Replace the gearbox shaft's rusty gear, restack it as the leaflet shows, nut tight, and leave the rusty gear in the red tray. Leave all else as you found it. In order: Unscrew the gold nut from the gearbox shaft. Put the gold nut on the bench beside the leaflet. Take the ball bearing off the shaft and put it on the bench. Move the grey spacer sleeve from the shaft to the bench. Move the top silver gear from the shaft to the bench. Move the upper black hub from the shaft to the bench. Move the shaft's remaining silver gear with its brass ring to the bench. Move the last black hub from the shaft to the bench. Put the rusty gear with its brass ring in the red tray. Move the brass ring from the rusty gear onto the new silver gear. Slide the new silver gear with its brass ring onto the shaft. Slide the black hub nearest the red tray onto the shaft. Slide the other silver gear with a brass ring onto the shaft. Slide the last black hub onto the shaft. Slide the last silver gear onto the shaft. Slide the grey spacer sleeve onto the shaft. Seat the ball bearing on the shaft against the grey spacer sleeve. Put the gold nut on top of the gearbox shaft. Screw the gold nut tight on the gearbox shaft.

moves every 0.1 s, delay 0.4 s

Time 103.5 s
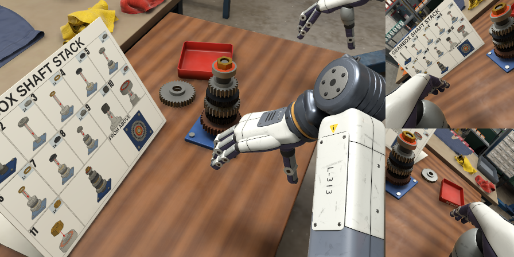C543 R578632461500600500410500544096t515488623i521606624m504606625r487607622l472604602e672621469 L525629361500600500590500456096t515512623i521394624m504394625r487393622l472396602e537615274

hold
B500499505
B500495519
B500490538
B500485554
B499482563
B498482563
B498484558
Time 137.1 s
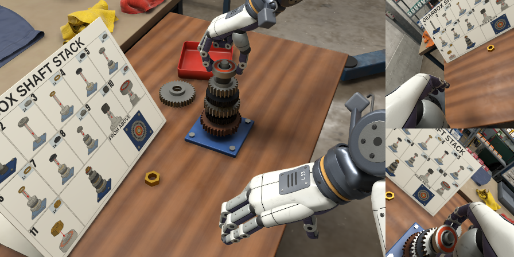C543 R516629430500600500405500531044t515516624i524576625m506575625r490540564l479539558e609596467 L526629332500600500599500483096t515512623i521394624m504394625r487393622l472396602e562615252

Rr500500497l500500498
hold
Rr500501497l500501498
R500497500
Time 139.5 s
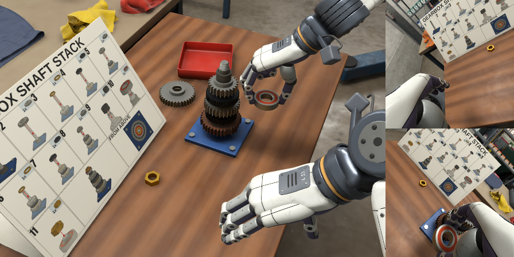C543 R540646413500600500401500515043t515517624i524575626m506574625r490543556l478542551e619602473 L526629332500600500599500483096t515512623i521394624m504394625r487393622l472396602e562615252

R503542498
R501530499500498500500
R500519499
R500510500
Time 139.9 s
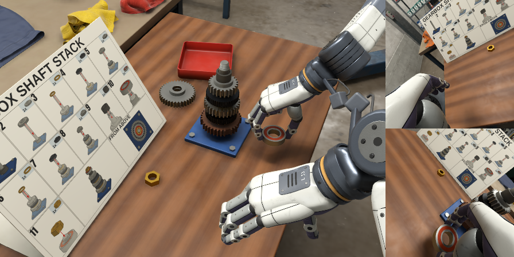C543 R544665410500600500400500507043t515517624i524575626m506574625r490543556l478542551e621610473 L526629332500600500599500483096t515512623i521394624m504394625r487393622l472396602e562615252

hold
hold
R500500500
hold
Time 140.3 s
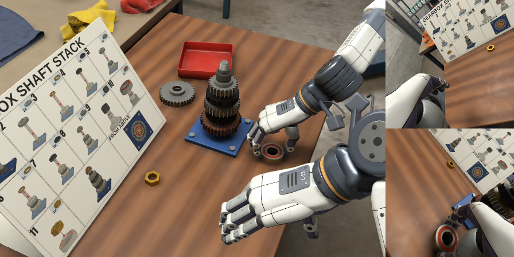C543 R544674410500600500400500506043t515517624i524575626m506574625r490543556l478542551e621614473 L526629332500600500599500483096t515512623i521394624m504394625r487393622l472396602e562615252

Rt503528494i498485497m500486496
Rt501510499i499495499m500495499
Rt500499500i500501500m500501500
Rt500497500i500504500m500503500
Rt500496499i500505500m500505500
Rt500490499i500513499m500514499r500498503l500499502
Rt500492500i500510500m500512500r500498506l501498506
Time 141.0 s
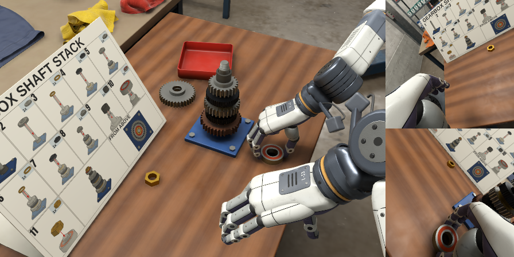C543 R544674410500600500400500506046t515514625i524576626m506575625r490543556l478542551e621614473 L526629332500600500599500483096t515512623i521394624m504394625r487393622l472396602e562615252

Rt500496500i500505500m500506500r500498506
Rt500501500r500500502l500499502
Rt500502500m500498500r500500502l500500502
Ri500499500m500499500r500499503
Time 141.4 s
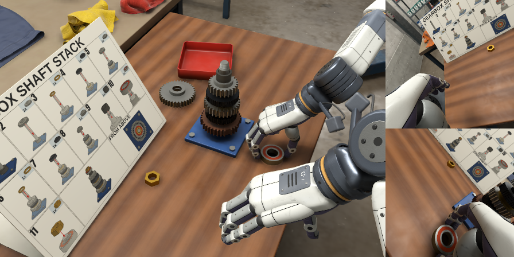C543 R544674410500600500400500506066t515506624i524587625m506587625r490541559l478540554e621614473 L526629332500600500599500483096t515512623i521394624m504394625r487393622l472396602e562615252

hold
Rr500500502l500500502
Rr500500501
R500495500t500506500i500495500m500495500r500500501
R500485500r500500501l501500500
